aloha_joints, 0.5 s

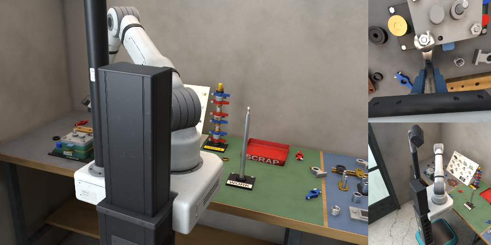R joints -58 53 86 0 40 59, 389 523 897, 0 1 -100, 3 100 1, 18. Torso joints 596. Base. Camera -737 -375 1459, 86 38 -35, 41 -91 3
[-1.009, 0.929, 1.496, 0.005, 0.706, 1.034, 0.16, 0.596, 0.000, 0.000, 0.000]

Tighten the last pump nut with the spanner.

[-0.992, 0.882, 1.600, 0.012, 0.654, 1.355, 0.00, 0.596, 0.000, 0.000, -0.001]
